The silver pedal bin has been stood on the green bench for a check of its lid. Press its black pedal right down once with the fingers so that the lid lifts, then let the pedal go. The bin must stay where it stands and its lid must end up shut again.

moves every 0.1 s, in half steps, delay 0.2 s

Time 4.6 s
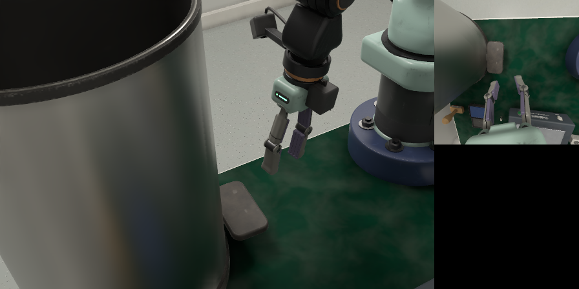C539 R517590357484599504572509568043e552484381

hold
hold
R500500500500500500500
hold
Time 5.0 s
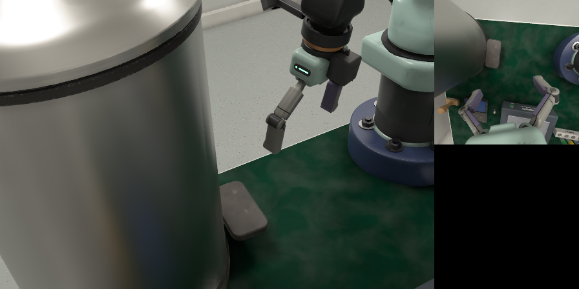C539 R520583357484599506569506573092e558482386

hold
hold
hold
hold
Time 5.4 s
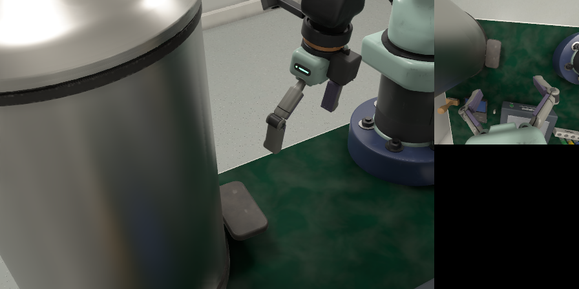C539 R520583357485599506569506573092e558482386

hold
hold
hold
hold
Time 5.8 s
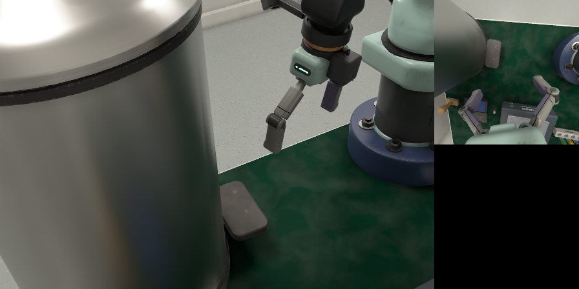C539 R520583357484599506569506573092e558482386

done
